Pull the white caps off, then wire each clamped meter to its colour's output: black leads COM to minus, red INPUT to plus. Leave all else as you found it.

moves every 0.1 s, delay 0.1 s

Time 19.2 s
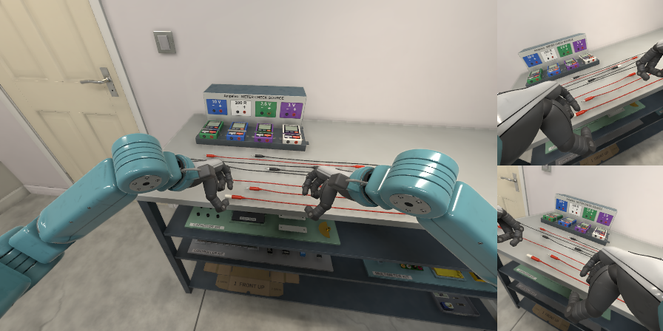C538 R535584328454589506512500599020t516520607i517566608m506543574e609579269 L492584333546589495488500401020t516480607i517434608m506457574e407579292 E506538

Rt500501499i500496499m500500499 Lt500499499i500504499m500500499
Rt500498500i500499500m500501500 Lt500502500i500501500m500499500
Rt501502500m500501500 Lt501498500
Rt501503500m500500501 Lt501497500m500500501
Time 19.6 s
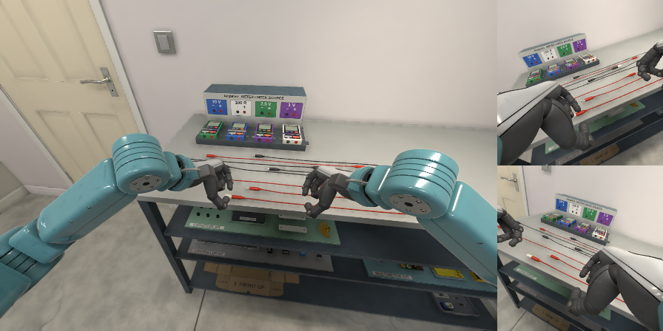C538 R535584328454589506512500599016t517523606i518564607m506544574e609579269 L492584333546589495488500401016t517477606i518436607m506456574e407579292 E506538

Rt501504500 Lt501496500
Ri500498499 Li500502499
Rt500505498i501494497m500500497 Lt500495498i501506497m500500497 B505505500
Rt500501500i500499500m500500499 Lt500499500i500501500m500500499 B514514500
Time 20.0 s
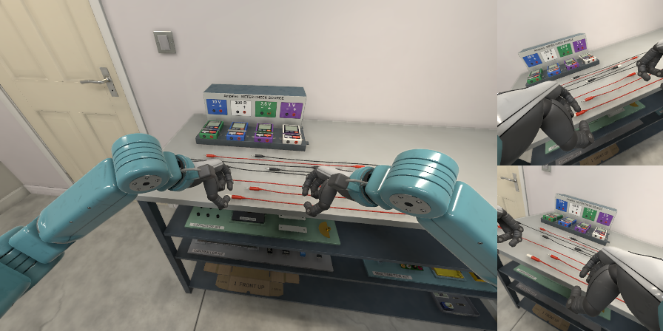C538 R535584328454589506512500599011t518527606i518564607m506543575e608579270 L492584333546589495488500401011t518473606i518436607m506457575e406580293 E506538

Rt500501500i500502501 Lt500499500i500498501 B526524500
Rm500500502 Lm500500502 B535533500
Rm500500501 B539537499
B539537499
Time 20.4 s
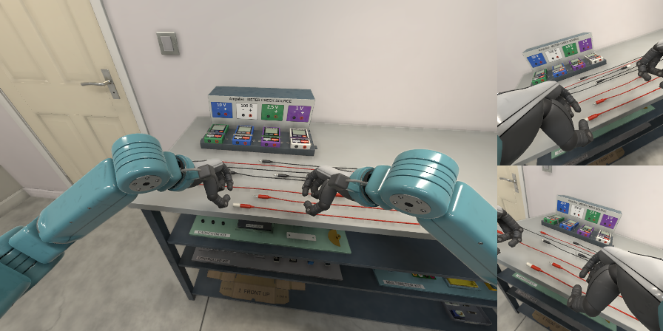C538 R535584328454589506512500599010t518529606i518564608m506543574e607579271 L492584333546589495488500401010t518471606i518436608m506457574e405580295 E506538

B535534500
B528526500
B517516500
hold
